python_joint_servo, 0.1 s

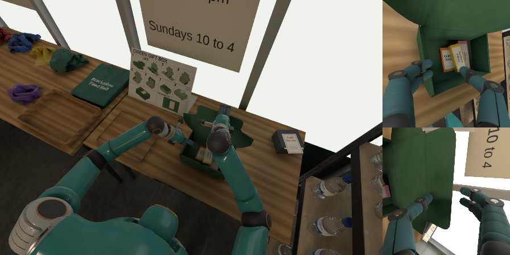R joints 63 19 -27 104 12 -89 38, 614 -28 290, 84 17 -52, 51 10 85, 53, tips 0 -36 145, 12 34 147, -12 34 146. L joints 46 34 -26 102 57 -80 132, 525 80 112, 34 -49 -80, -17 -87 46, 52, tips 0 35 145, 12 -34 147, -12 -34 146. Torso joints 483. Base. Camera 128 -106 904, 51 23 -83, 44 -90 2
right.servo_j([1.097, 0.327, -0.476, 1.811, 0.216, -1.561, 0.668])
right.gripper.move(0.053)
right.move_thumb(0.000, -0.036, 0.145)
right.move_index(0.012, 0.034, 0.147)
right.move_middle(-0.012, 0.034, 0.146)
left.servo_j([0.806, 0.599, -0.449, 1.789, 0.997, -1.396, 2.312])
left.gripper.move(0.052)
left.move_thumb(0.000, 0.035, 0.145)
left.move_index(0.012, -0.034, 0.147)
left.move_middle(-0.012, -0.034, 0.146)
torso.move(0.483)
base.move(0.000, 0.000, 0.000)

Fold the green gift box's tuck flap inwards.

right.servo_j([1.053, 0.327, -0.491, 1.773, 0.189, -1.462, 0.664])
right.move_index(0.012, 0.035, 0.146)
left.servo_j([0.800, 0.596, -0.453, 1.782, 0.991, -1.387, 2.305])
left.gripper.move(0.053)
left.move_thumb(0.000, 0.036, 0.146)
left.move_middle(-0.012, -0.034, 0.147)
